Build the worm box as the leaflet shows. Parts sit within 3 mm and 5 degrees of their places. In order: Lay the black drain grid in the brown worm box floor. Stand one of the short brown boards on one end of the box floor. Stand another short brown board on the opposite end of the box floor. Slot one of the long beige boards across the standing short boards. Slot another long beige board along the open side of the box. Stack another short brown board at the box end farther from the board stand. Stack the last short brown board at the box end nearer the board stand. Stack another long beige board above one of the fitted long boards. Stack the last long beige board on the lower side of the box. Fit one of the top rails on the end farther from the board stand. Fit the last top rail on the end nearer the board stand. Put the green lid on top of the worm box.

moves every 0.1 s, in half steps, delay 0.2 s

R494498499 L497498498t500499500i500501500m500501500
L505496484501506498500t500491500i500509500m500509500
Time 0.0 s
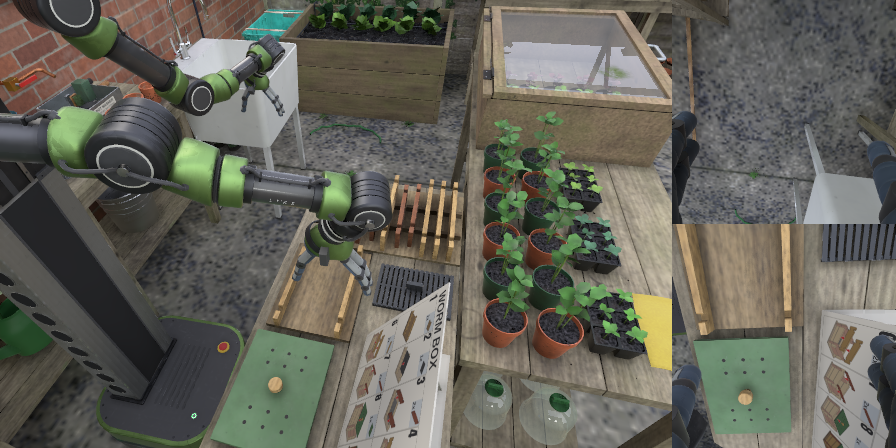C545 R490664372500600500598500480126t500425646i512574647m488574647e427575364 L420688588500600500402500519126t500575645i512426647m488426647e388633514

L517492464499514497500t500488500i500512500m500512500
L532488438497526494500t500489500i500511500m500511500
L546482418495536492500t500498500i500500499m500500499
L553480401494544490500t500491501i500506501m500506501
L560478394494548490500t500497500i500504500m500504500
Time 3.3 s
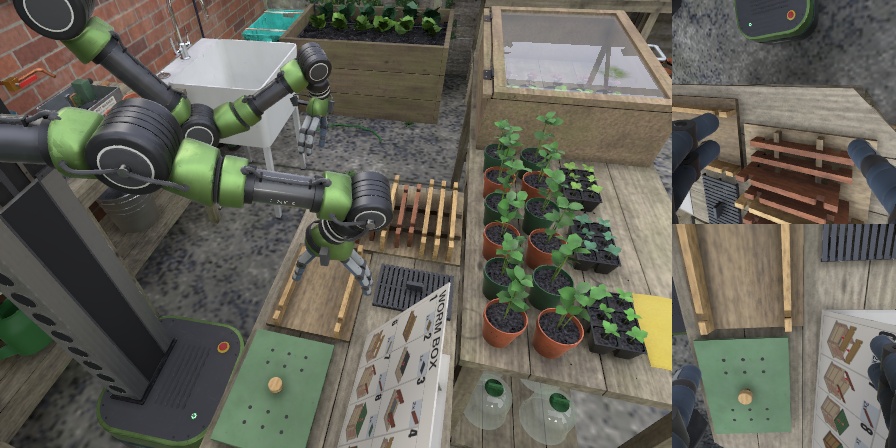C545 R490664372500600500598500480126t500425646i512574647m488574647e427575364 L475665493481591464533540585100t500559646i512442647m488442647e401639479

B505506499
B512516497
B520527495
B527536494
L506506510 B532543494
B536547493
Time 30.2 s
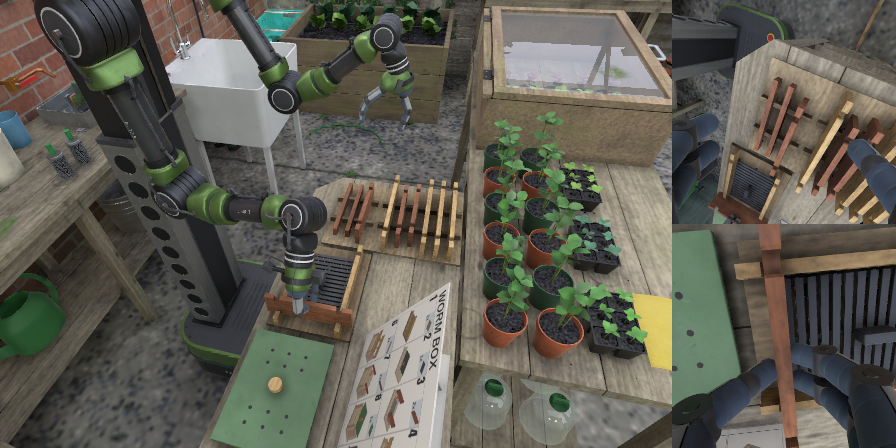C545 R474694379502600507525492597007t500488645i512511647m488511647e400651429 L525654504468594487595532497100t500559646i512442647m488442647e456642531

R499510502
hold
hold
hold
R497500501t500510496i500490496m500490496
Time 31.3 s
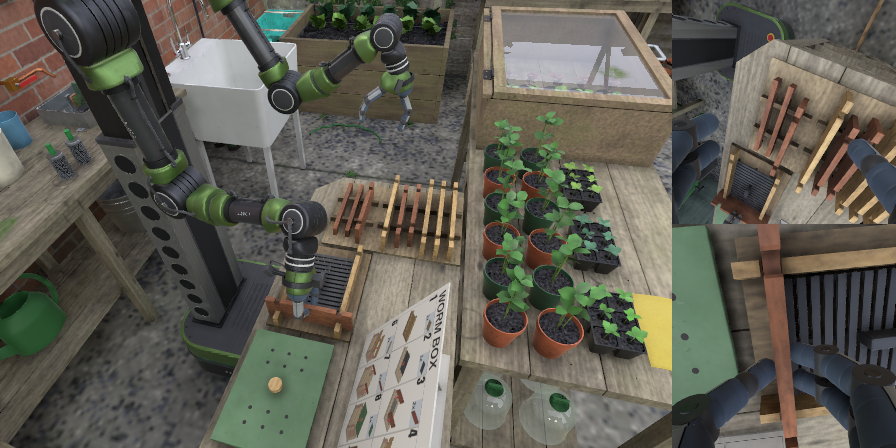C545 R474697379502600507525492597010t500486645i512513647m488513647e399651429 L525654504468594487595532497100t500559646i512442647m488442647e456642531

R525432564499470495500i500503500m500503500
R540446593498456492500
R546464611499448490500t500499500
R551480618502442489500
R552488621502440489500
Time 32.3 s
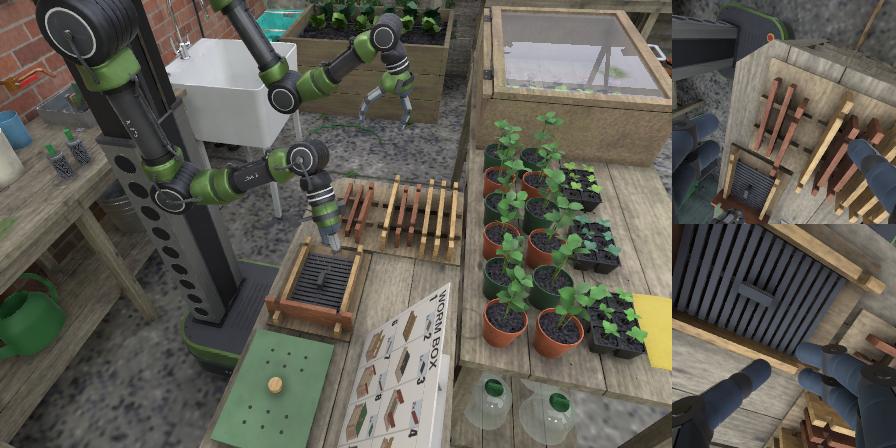C545 R490682415508599510464493593019t500481645i512518647m488518647e397651434 L525654504468594487595532497100t500559646i512442647m488442647e456642531

R550518620509436489500
R551522618511436490500
R549524617510436492500
R547524609510440492500
R542524599509446493500
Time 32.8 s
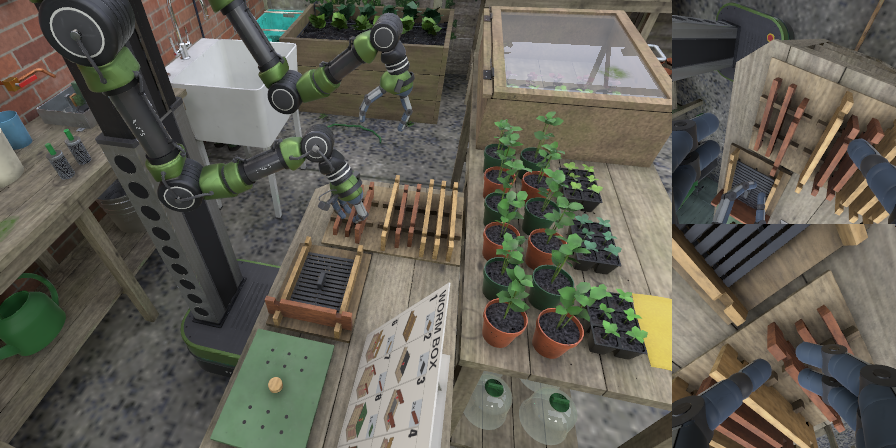C545 R501685443507598519423493563020t500481645i512518647m488518647e400651436 L525654504468594487595532497100t500559646i512442647m488442647e456642531

R534522580510456494500
R524516561509466496500
R514510536505480499500
hold
R499500502501498498500
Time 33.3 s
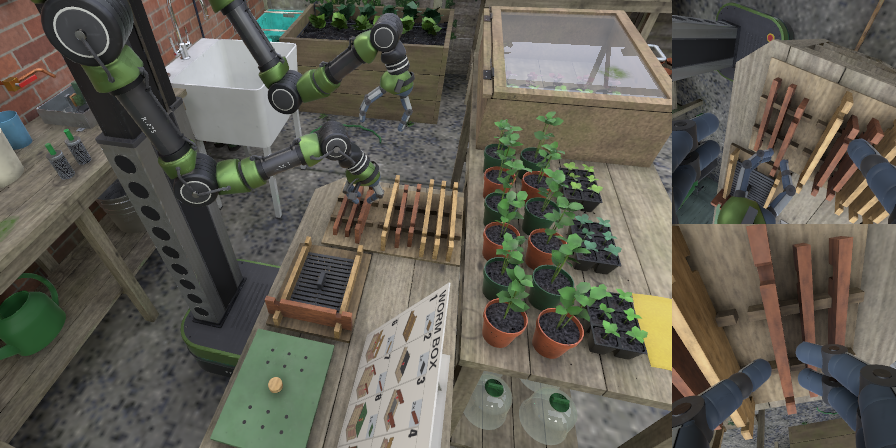C545 R510690464502596527404494528020t500481645i512518647m488518647e408649438 L525654504468594487595532497100t500559646i512442647m488442647e456642531

hold
hold
R499512497
R499526497
R498536496
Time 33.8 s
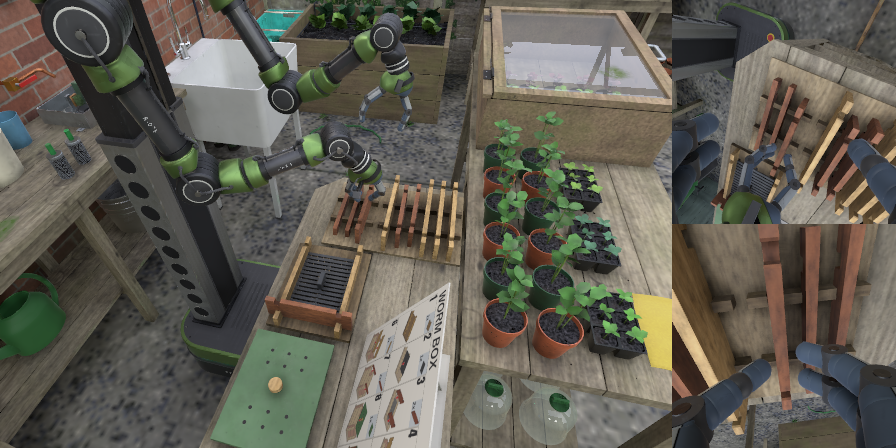C545 R511691466501596528403494524020t500481645i512518647m488518647e409649439 L525654504468594487595532497100t500559646i512442647m488442647e456642531

R497538498
R498534499
R498526499
R498514499
R497506501
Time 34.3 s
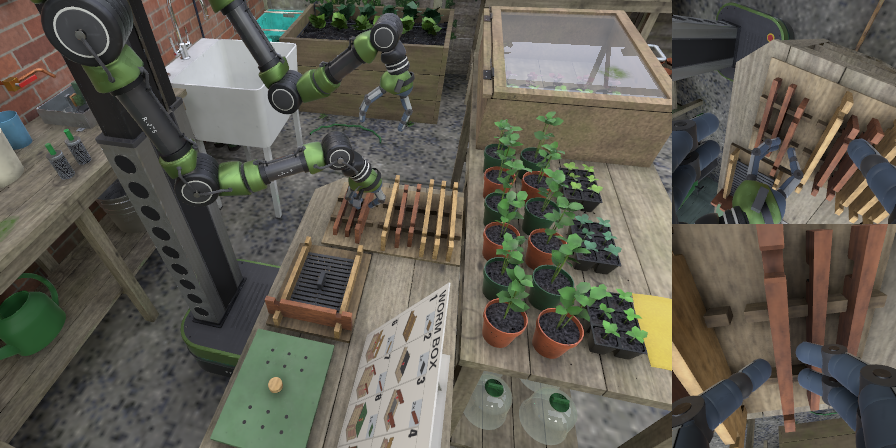C545 R511698466501596528403494524020t500481645i512518647m488518647e408649438 L525654504468594487595532497100t500559646i512442647m488442647e456642531

hold
hold
hold
Rt500503501i500496500m500495500
Rt500504501i500495500
Rt500504500i500495500m500494500
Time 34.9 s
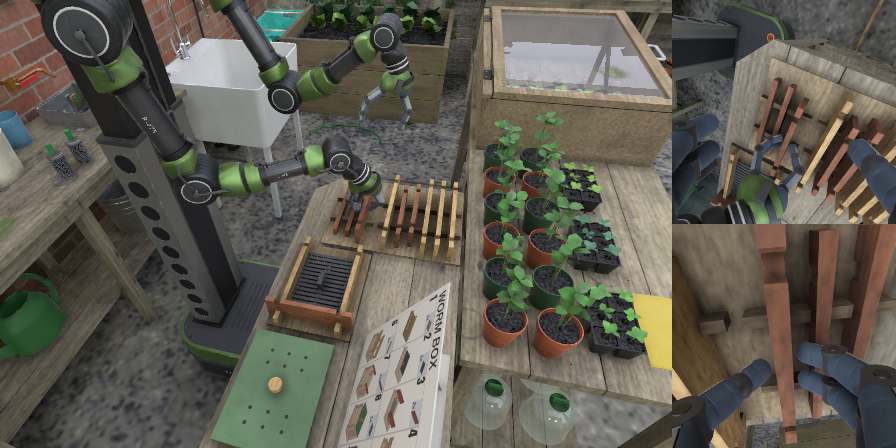C545 R511700466501596528403494524020t500481645i512518647m488518647e408649438 L525654504468594487595532497100t500559646i512442647m488442647e456642531

Rt500506500i500495500m500494500
Rt500506500i500495500m500494500
Rt500501500i500494500m500499500
Rt500506497i500495498m500494497
Rt500512494i500491496m500490495
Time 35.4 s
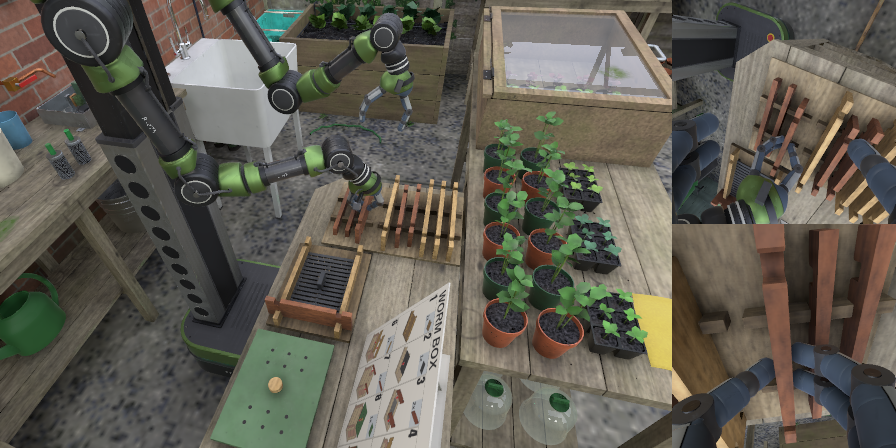C545 R511700466502596528403494524009t500486646i512513647m488512648e408649438 L525654504468594487595532497100t500559646i512442647m488442647e456642531

R498496499t500518491i500488494m500487494
R498472499t500516492
R498444499500502500500t500516492i500488494m500486494
R491414495500508500500t500516493
R484396488500518500500
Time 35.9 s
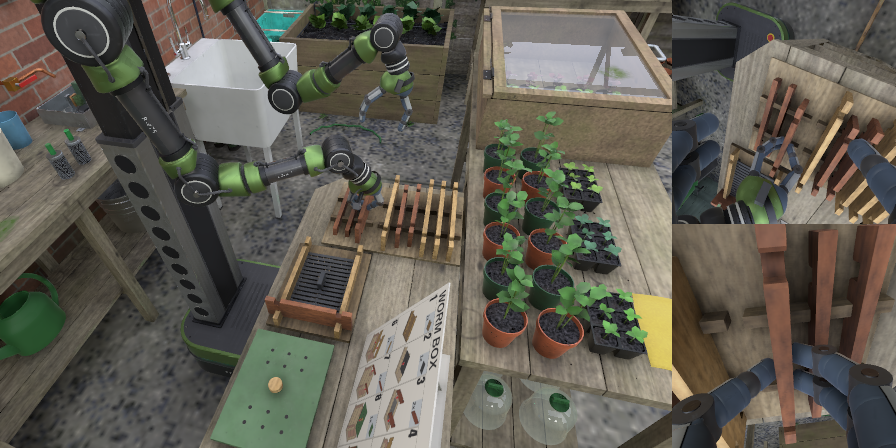C545 R511699466501596528403494524007t500488645i512511647m488511647e408649438 L525654504468594487595532497100t500559646i512442647m488442647e456642531

R469396475500534500500
R454408464500550500500
R447430457500562500500
R445450451500566500500
R451472450499566502500
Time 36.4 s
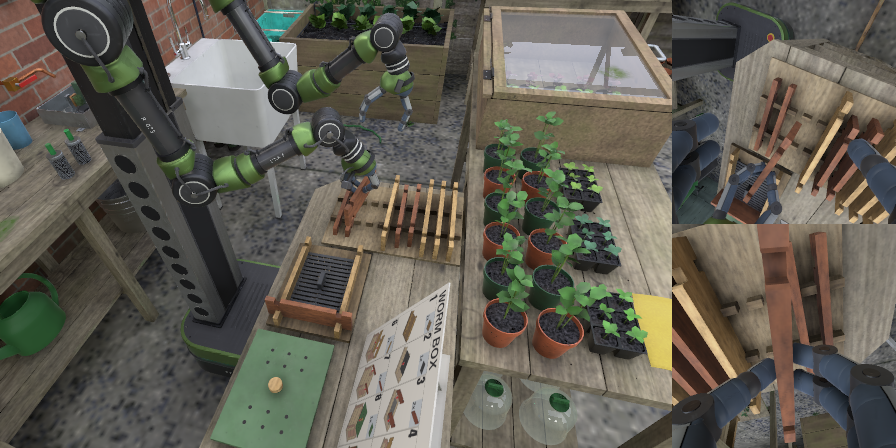C545 R507678462507596528409495542007t500488645i512511646m488511647e406650438 L525654504468594487595532497100t500559646i512442647m488442647e456642531

R455490450499566502500
R459506448501566503500
R462518447500566500500
R464528446500566500500
R467538446499566502500
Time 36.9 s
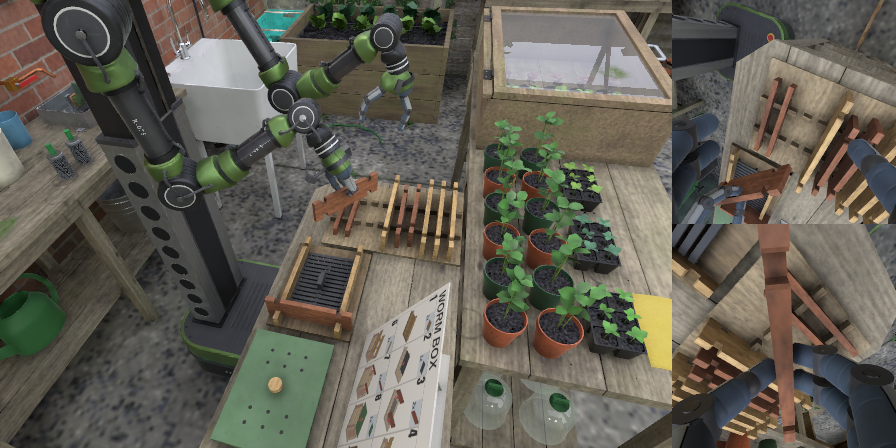C545 R497672451520596521442494581007t500488645i512511646m488511647e397651437 L525654504468594487595532497100t500559646i512442647m488442647e456642531

R470546445499564502500
R472550444499564502500
R475552448500562500500
R476548454500556500500
R480542463500544500500
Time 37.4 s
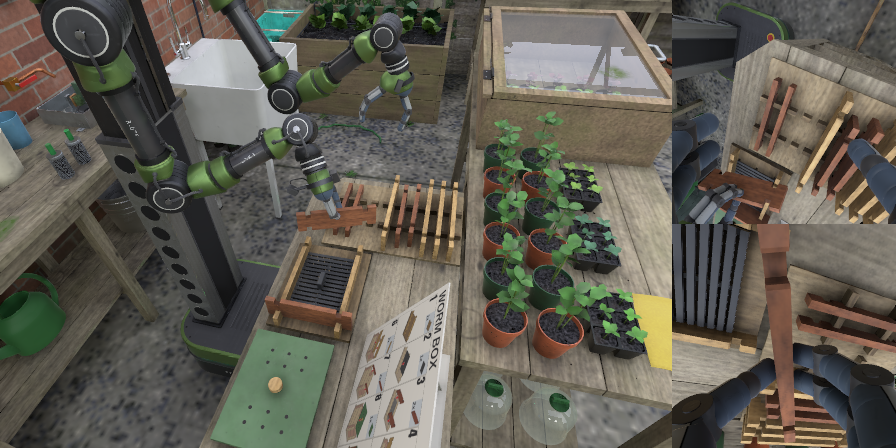C545 R490681438527596509489494599007t500488645i512511646m488511647e391651435 L525654504468594487595532497100t500559646i512442647m488442647e456642531

R484532472500534500500
R490520485
hold
R498500499499502502500
hold
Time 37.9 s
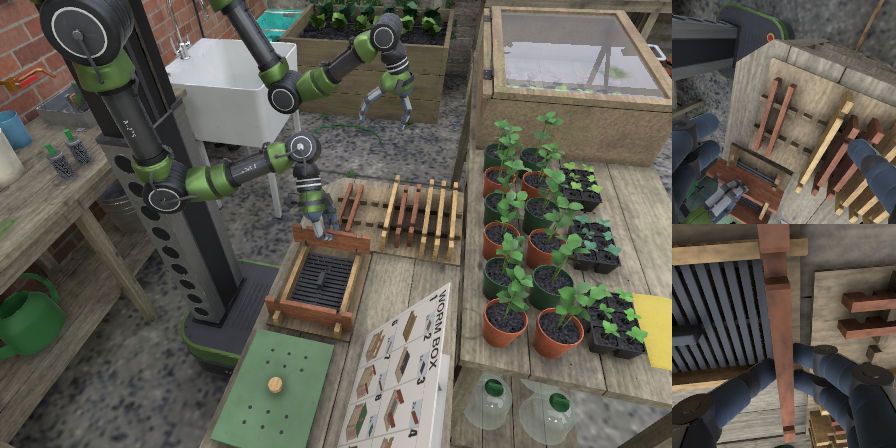C545 R486690430529596500522493597007t500488645i512511646m488511647e390651435 L525654504468594487595532497100t500559646i512442647m488442647e456642531

hold
hold
R497500501499498497500
R496500500500496496500
R496504500
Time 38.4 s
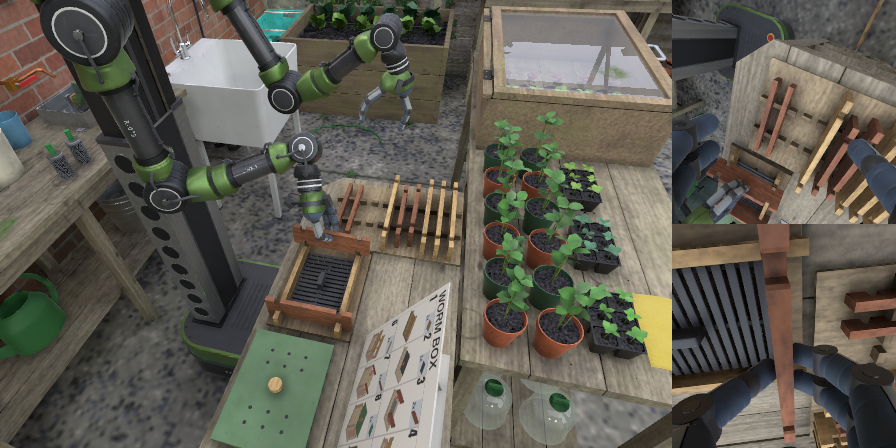C545 R486690429528596499523494597007t500488645i512511646m488511647e391651435 L525654504468594487595532497100t500559646i512442647m488442647e456642531

R496508500
R497512501
R497512501
R497512501
R498510499
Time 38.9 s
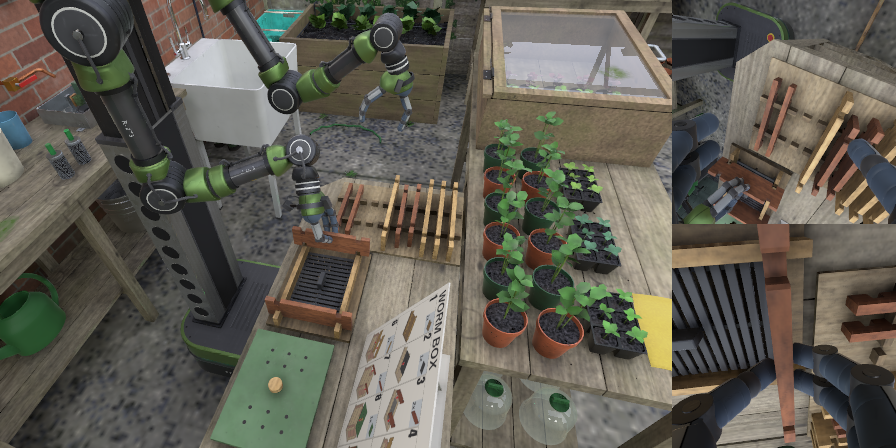C545 R486692429530595500522493597007t500488645i512511646m488511647e389651435 L525654504468594487595532497100t500559646i512442647m488442647e456642531

R498510499
R498510499
R497512501
R497512501
R497512501
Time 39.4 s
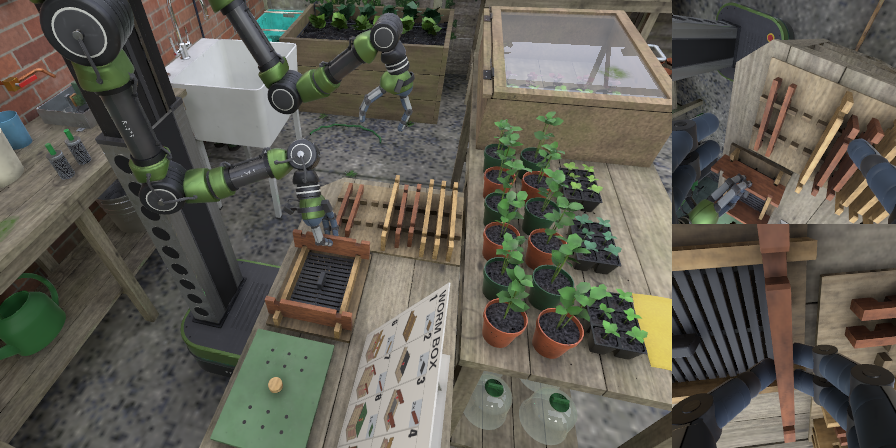C545 R486695429530595500522493597007t500488645i512511646m488511647e388651435 L525654504468594487595532497100t500559646i512442647m488442647e456642531

R497512501
R497512501
R497510501
R498506499
hold
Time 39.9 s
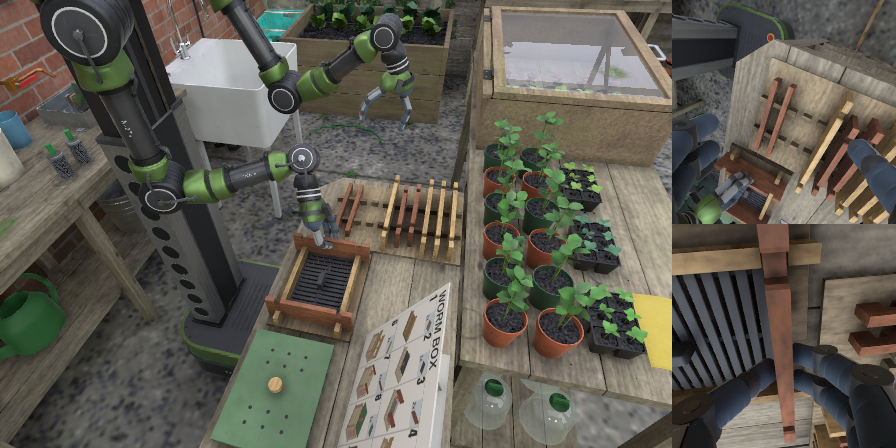C545 R486698429530595500522493597007t500488645i512511646m488511647e388651435 L525654504468594487595532497100t500559646i512442647m488442647e456642531

hold
hold
Rt500515494i500487495
hold
hold
hold
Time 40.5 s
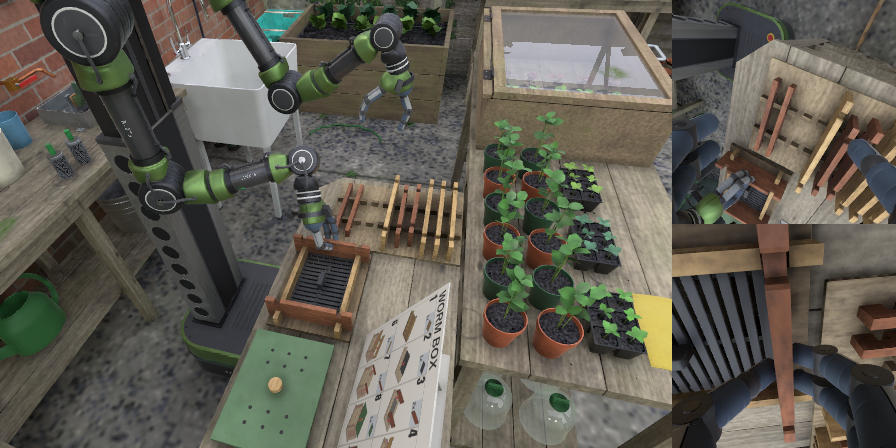C545 R486699429530595500522493597007t500488645i512511646m488511647e388651435 L525654504468594487595532497100t500559646i512442647m488442647e456642531

R498500499t500508497i500493497m500493497
R498502499t500500499i500499500m500499500
R498500499t500498500i500501500m500501500
Rt500497500i500503500m500503500
Rt500497500i500504500m500504500
Rt500495500i500505500m500506500
R497498501t500497500m500504500
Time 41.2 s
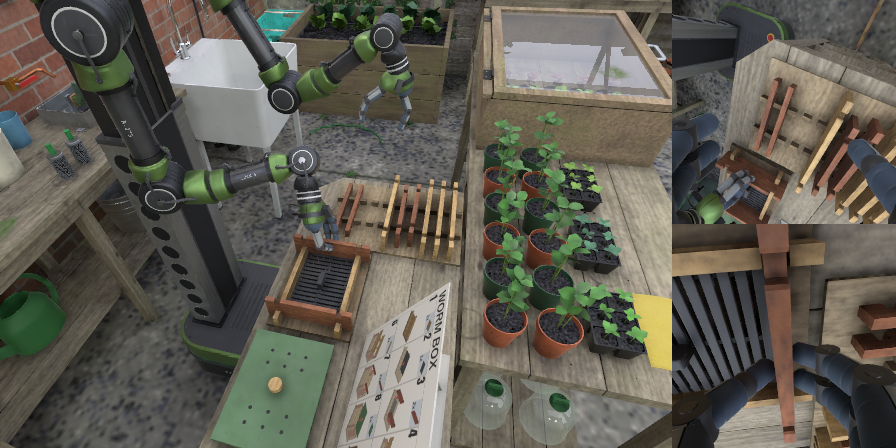C545 R486699429530595500522493597012t500485645i512514647m488514647e388651435 L525654504468594487595532497100t500559646i512442647m488442647e456642531

Rt500498500
hold
hold
hold
R498474499t500492500i500508499m500508499 L510512483501502498500t500492500i500507500m500507500
R497448498t500483500i500516499m500516499 L521526464503504495500t500488500i500511500m500511500
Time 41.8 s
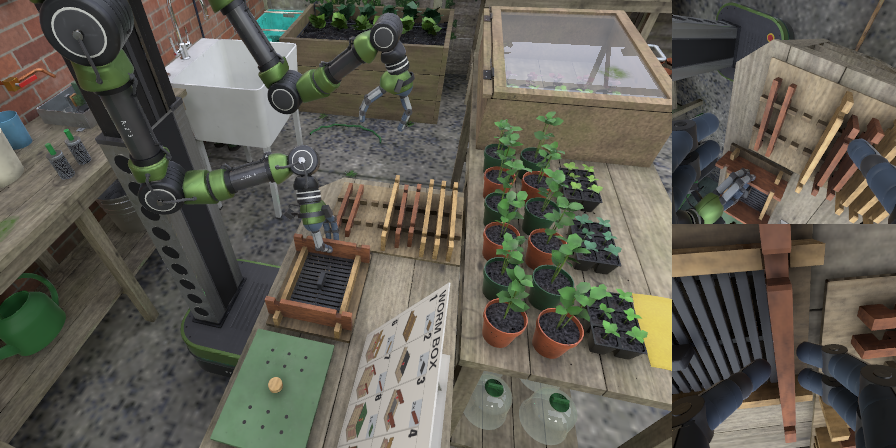C545 R486699429530595500522493597020t500481645i512518647m488518647e388651435 L525654504468594487595532497100t500559646i512442647m488442647e456642531

R489420491503498499500t500476500i500523500m500524500 L536544442503508490500t500488500i500511500m500511500
R477406480t500473500i500527500m500527500 L544554429504510489500t500488500i500511500m500511500
R459404459505494503500t500474500i500527500m500527500 L552562419505510487500t500488500i500511500m500511500
R441410442506492506500 L556566412505512484500t500488500i500511500m500511500
R428420430508490507500 L557568411506512482500t500488500i500512500m500512500
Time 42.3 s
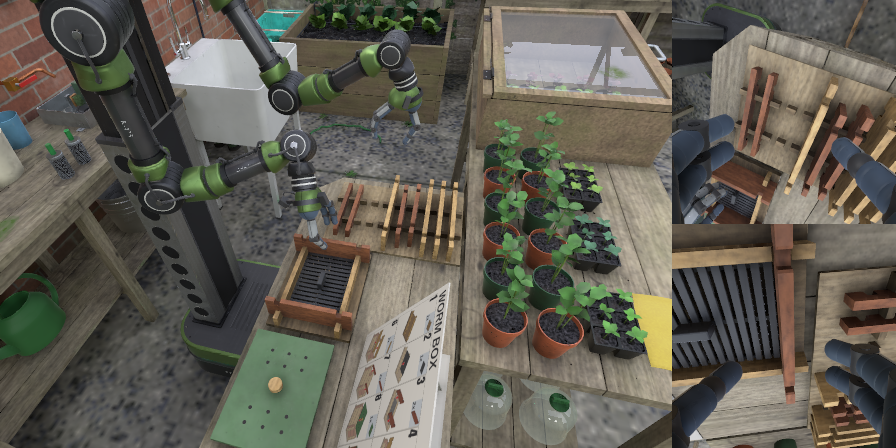C545 R484684427530595501521492598073t500454646i512544647m488544647e388651435 L532662494472595491596528493072t500544646i512455647m488455647e457641527

R422428424508488507500 L556570410504514481500t500488500i500512500m500512500
R419438420509488505500i500501500 L556570410505514480500t500488500i500512500m500512500
R416446418508488507500 L556570412505514480500t500488500i500513500m500513500
R412456418508488507500 L553566418504514481500t500494500i500511500m500511500
R410464417507488509500 L548560426503514483500t500495500i500506500m500506500
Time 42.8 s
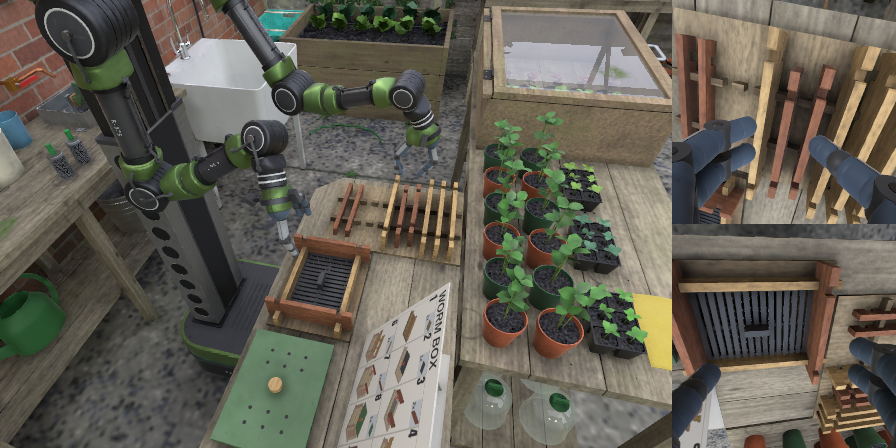C545 R468668410525596510513486598100t500441646i512558647m488558647e381651436 L546678474483599498597517484037t500526646i512472647m488472647e462636518

R406474415508488510500 L537548441502512485500t500497499i500502499m500502499
R404482415508488510500 L528536456501508487500t500491497i500505498m500505498
R404490415507488509500 L517520475t500499500i500502500m500502500
R404496418507490509500 L506508490
R410502421507490509500
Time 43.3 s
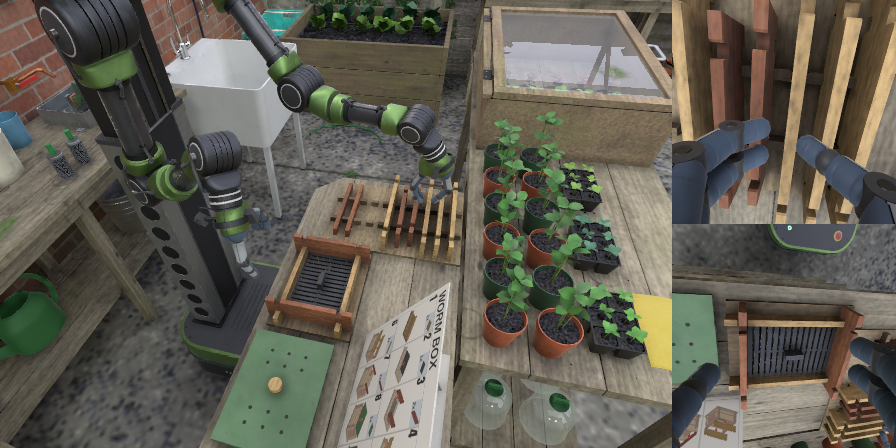C545 R447661391518596520504479598100t500441646i512558647m488558647e380651441 L555690460493600502597507476018t500517644i512482646m488482646e468629509

R417506428505492508500
R432508442503492506500
R448508458503494506500
R469504477
hold
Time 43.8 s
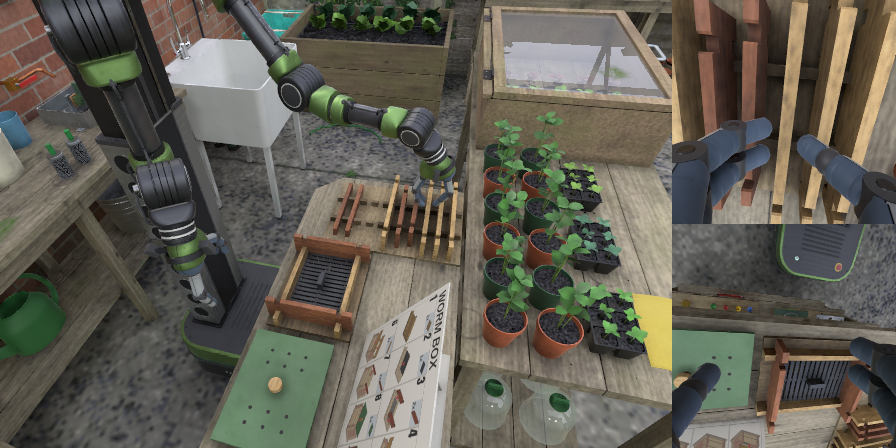C545 R429662375511596525498475597100t500441646i512558647m488558647e385651440 L556691459495600502597506476020t500519646i512482647m488482647e469628508

hold
R499498502
hold
hold
hold
R498500503 L500498504
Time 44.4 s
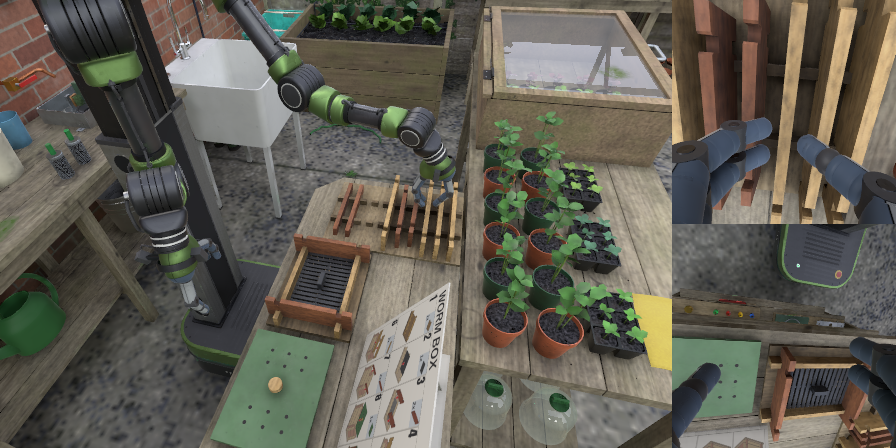C545 R426662372509596526498474597100t500441646i512558647m488558647e386651439 L556691459495600502597506476020t500519646i512482647m488482647e469628508

R500500504
hold
L500500504
hold
hold
hold
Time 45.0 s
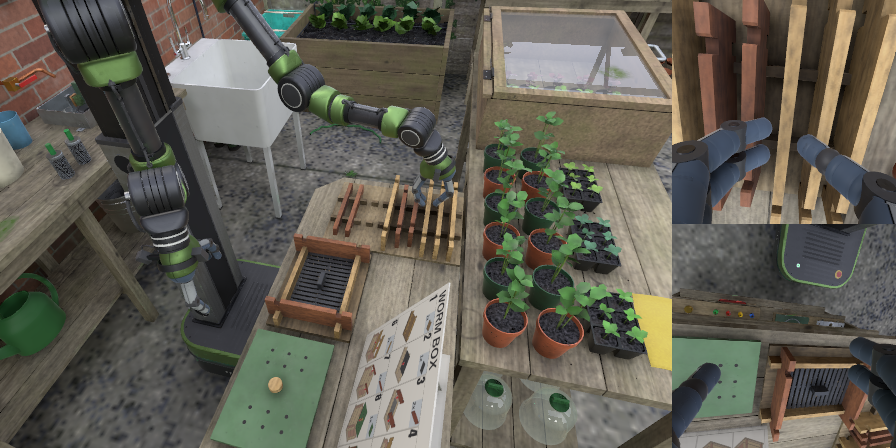C545 R426663373509596526498474597100t500441646i512558647m488558647e386651439 L556691459495600502597506476020t500519646i512482647m488482647e469628509

L497500501t500498499i500502499m500502499
L496504502t500494498i500505498m500505498
L498510503498502499500t500498499i500502499m500502499
L498512503t500496499i500504499m500504499
L498512503t500493498i500505499m500505499
L498512503i500505499m500505499
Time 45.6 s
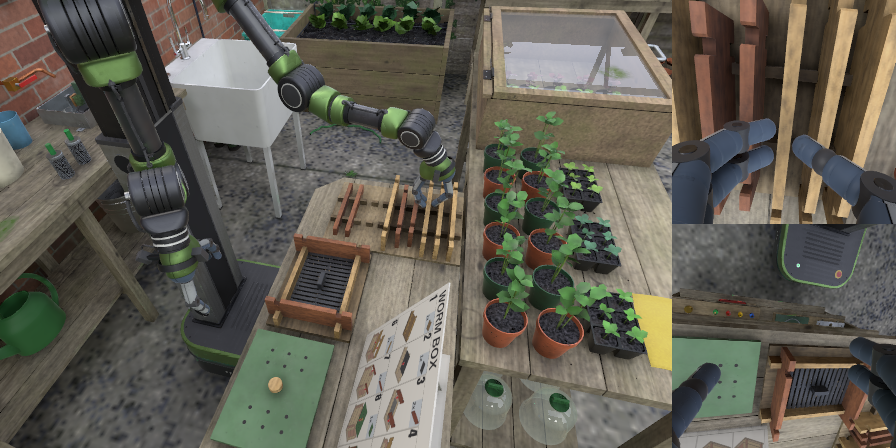C545 R426663373509596526498474597100t500441646i512558647m488558647e386651439 L556692459495600501597505475013t500516644i512485645m488485645e469628509

L498512503t500504502i500497502m500497502
L499512502i500495502m500495502
L499510502
L499510502
L499510502
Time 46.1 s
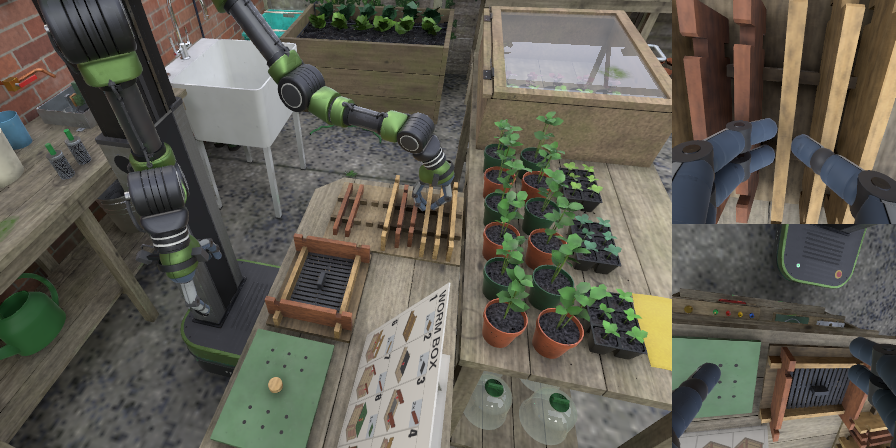C545 R426663373509596526498474597100t500441646i512558647m488558647e386651439 L556695460495600501597505475014t500516645i512485647m488485647e469628509

L498512503
L498510503
L498506503
hold
hold
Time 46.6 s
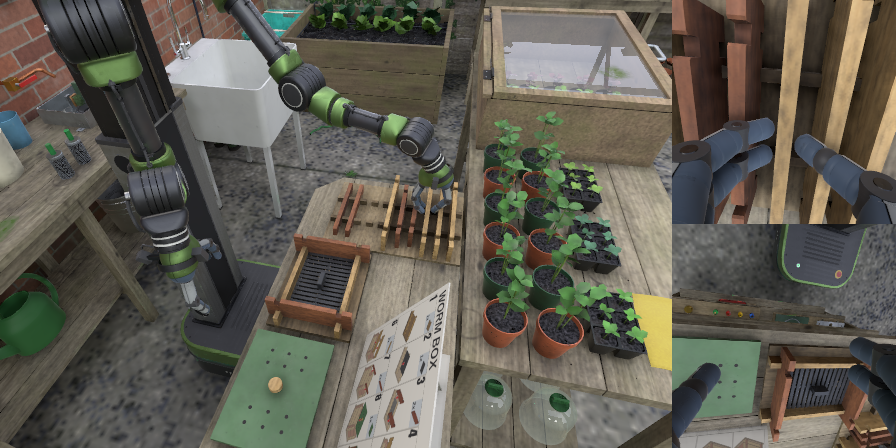C545 R426663373509596526498474597100t500441646i512558647m488558647e386651439 L556698460495600501597505475016t500517646i512484647m488484647e469628509

hold
hold
Lt500495500i500505500m500505500
hold
Lt500494500i500505500m500505500
Lt500499500
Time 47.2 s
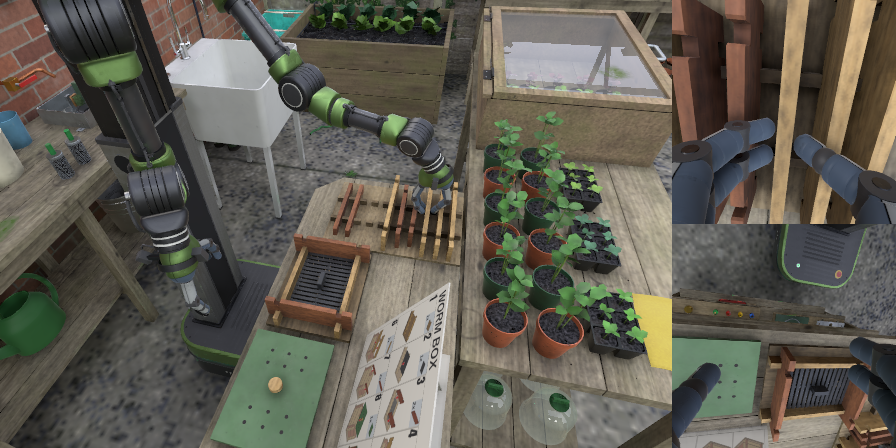C545 R426663373509596526498474597100t500441646i512558647m488558647e386651439 L556698460495600501597505475012t500515646i512486647m488486647e469628509

Lt500494497i500505498m500505498
Lt500488494i500509496m500509496
Lt500483492i500513494m500513494
hold
L497484501
L497460501
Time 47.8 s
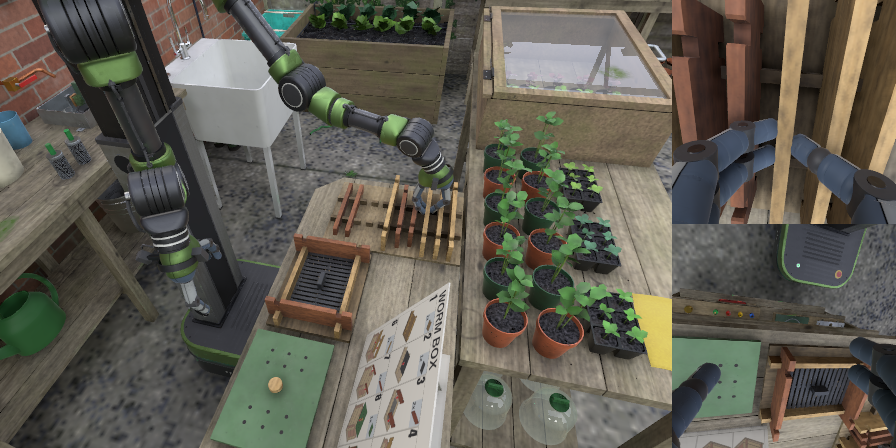C545 R426663373509596526498474597100t500441646i512558647m488558647e386651439 L556699460495600501597505475007t500512645i512488647m488488647e469628509

L496428500
L492400498
L474390489499500502500
L448396474
L419414459
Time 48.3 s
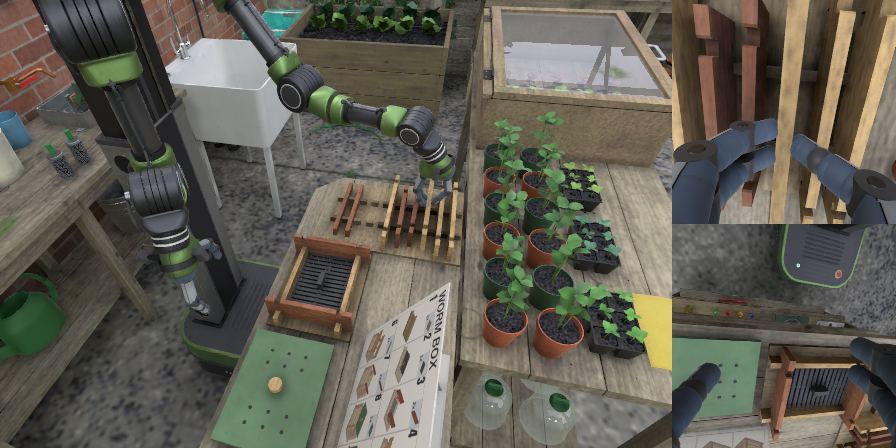C545 R426663373509596526498474597100t500441646i512558647m488558647e386651439 L556688459495600501597505475007t500512645i512488646m488488646e468629509

L401436447
L388458441
L385470439
L383478438
L383484438
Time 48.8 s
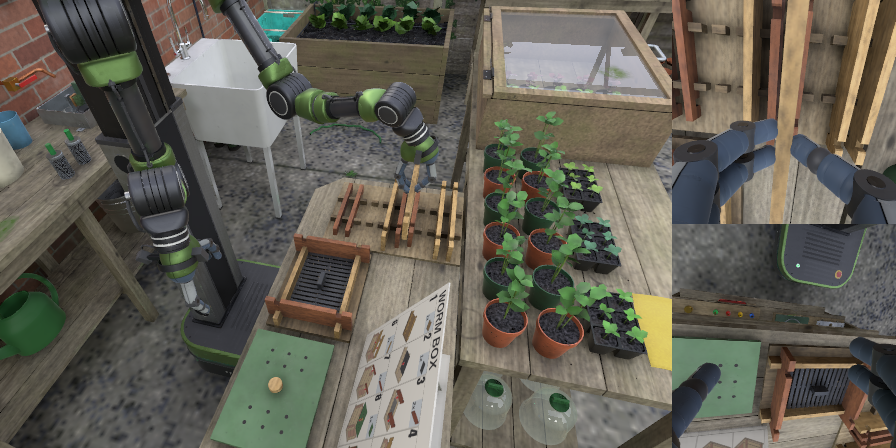C545 R426663373509596526498474597100t500441646i512558647m488558647e386651439 L539670450495600501597505475007t500512645i512488646m488488646e459634507

L383490438
L381496439
L381500439
L381506439
L382512440
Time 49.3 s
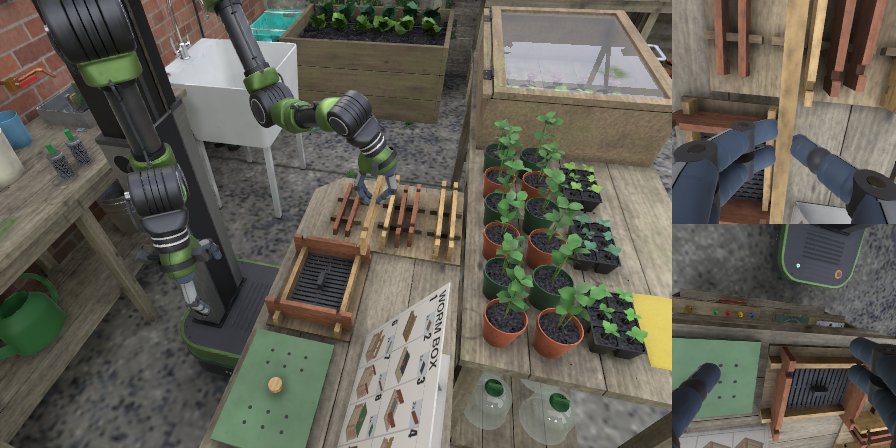C545 R426663373509596526498474597100t500441646i512558647m488558647e386651439 L512667435495600501597505475007t500512645i512488646m488488646e447638503

L382518440501500503500
L383524443
L383528443
L388532446
L396532448
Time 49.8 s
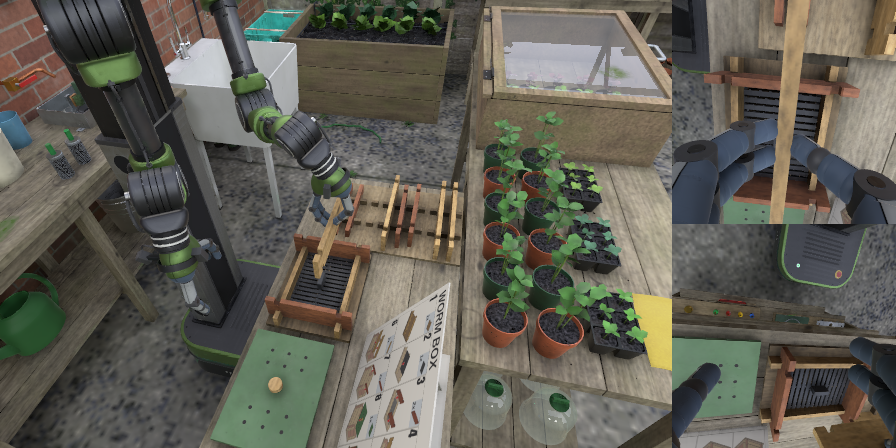C545 R426663373509596526498474597100t500441646i512558647m488558647e386651439 L486670421494600502597506475007t500512645i512488646m488488646e437639499

L413532458
L435532469
L459526483
L481514493
hold
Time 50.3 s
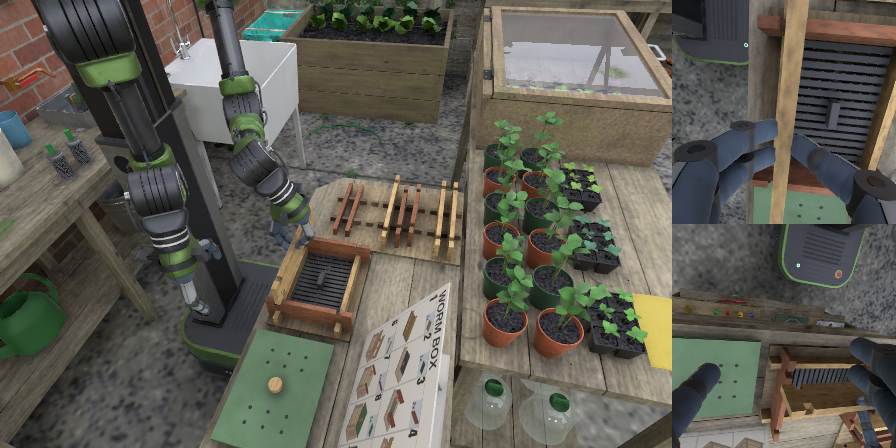C545 R426663373509596526498474597100t500441646i512558647m488558647e386651439 L464678409494600502597506475007t500512645i512488646m488488646e429638495

hold
hold
L500500504
L500502504504500500500
L500506504
L501508503
